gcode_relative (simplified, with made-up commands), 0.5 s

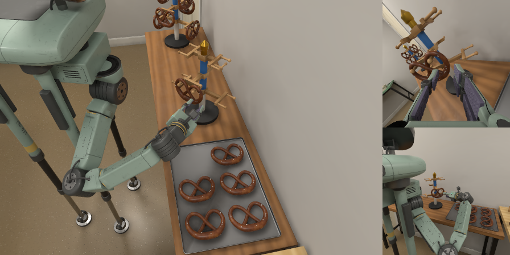R 556 -30 189, 24 95 -20, 77 -31 -56, 33. Base. Camera 636 -739 871, -8 66 -74, 99 12 0

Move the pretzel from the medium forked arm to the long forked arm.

G91 G1 X27.8 Y8.7 Z25.4 A-15.1 B-11.5 C29.5 S33.1
